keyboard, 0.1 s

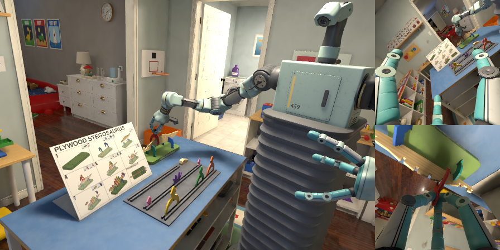R -161 480 1245, -36 91 22, -52 0 -85, 1, tips 0 -12 146, 5 5 145, -5 4 145. L 316 237 473, -76 7 65, 65 16 74, 142, tips 0 82 147, 71 -41 147, -71 -41 147. Base. Camera 652, 2 32 95, 100 -7 0

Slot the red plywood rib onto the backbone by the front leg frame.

R> f1 s2 l1 z19
